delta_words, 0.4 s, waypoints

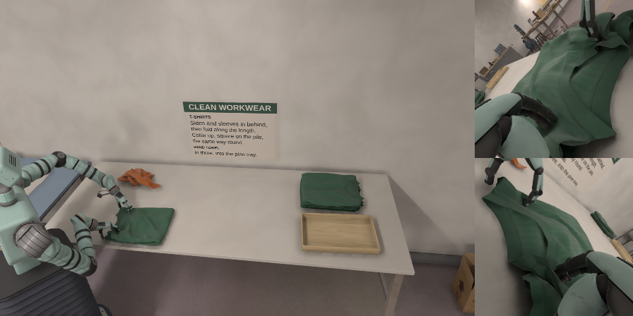R -787 1426 1463, 10 99 4, 90 -11 43, 68, tips 13 -1 105, 18 80 106, 3 80 105. L -754 1427 1665, 9 100 -5, -85 10 52, 60, tips 13 -3 104, 17 -75 105, 3 -76 105. Base. Camera 1449, -3 55 83, 100 6 0

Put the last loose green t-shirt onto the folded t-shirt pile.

R down 10 tipaway 0 close 1t500500500i500500500m500500500 L down 10 tipaway 0t500500500i500500500m500501500 B500500500
